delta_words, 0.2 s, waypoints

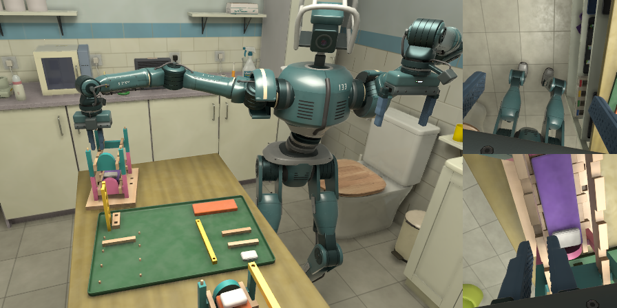R -442 502 1021, 0 100 -1, 98 0 20, 17. L 438 285 778, 0 100 0, -99 0 -11, 110. Base. Camera 691, 2 45 89, 100 -4 0

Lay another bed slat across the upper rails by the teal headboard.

R right 2 up 43 near 1 ccw 1 L right 0 B500500500
